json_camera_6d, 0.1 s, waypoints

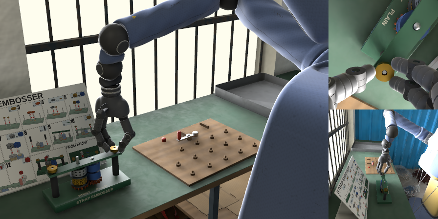R -160 115 1312, 1 92 40, -92 -15 36, 21, tips 0 -23 177, 15 21 178, -15 20 178. Camera 1581, 0 -92 -40
{"arm": {"position": [-0.160, 0.115, 1.312], "rotation": [-0.390, 0.369, -0.843, -0.921, -0.146, 0.362], "gripper": 0.021, "thumb": [0.000, -0.023, 0.177], "index": [0.015, 0.021, 0.178], "middle": [-0.015, 0.020, 0.178]}}

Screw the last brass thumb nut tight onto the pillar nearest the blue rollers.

{"arm": {"position": [-0.160, 0.116, 1.312], "rotation": [0.092, 0.388, -0.917, -0.996, 0.046, -0.080], "gripper": 0.024, "thumb": [0.000, -0.025, 0.177], "index": [0.015, 0.023, 0.178], "middle": [-0.015, 0.022, 0.178]}}
